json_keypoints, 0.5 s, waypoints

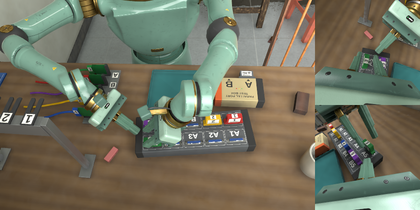R 685 -71 72, 42 69 -59, 85 -52 -1, 0. L 726 -29 104, -2 -60 -80, -100 2 1, 34. Camera 1034 50 724, -55 -7 -83, 4 99 -11
{"right": {"points": [635.1, -153.8, 142.6, 676.8, -65.7, 71.7, 693.8, -76.2, 71.5]}, "left": {"points": [728.5, 42.4, 200.3, 698.9, -28.7, 104.4, 753.2, -30.0, 103.9]}}

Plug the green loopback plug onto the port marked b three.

{"right": {"points": [634.9, -154.5, 114.9, 677.1, -65.7, 45.3, 694.3, -76.3, 45.2]}, "left": {"points": [727.6, 43.4, 166.1, 701.2, -28.8, 70.9, 749.6, -30.0, 70.7]}}
